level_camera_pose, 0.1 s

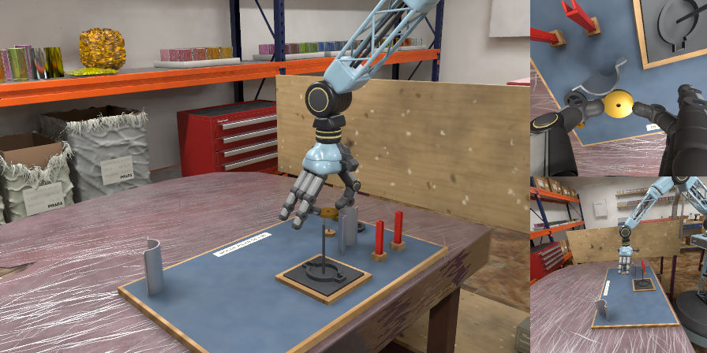R 142 412 1072, 0 100 1, -90 1 -43, 43, tips 0 -34 159, 30 105 172, 0 32 161, -30 107 171. Base. Camera 523, -1 29 96, 100 3 0
R535603518500600501410501457043t500500500i500500500m500500500r500500500 B500500500

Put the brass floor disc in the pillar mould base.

R535597517501600501407501463028t500509497m500487495
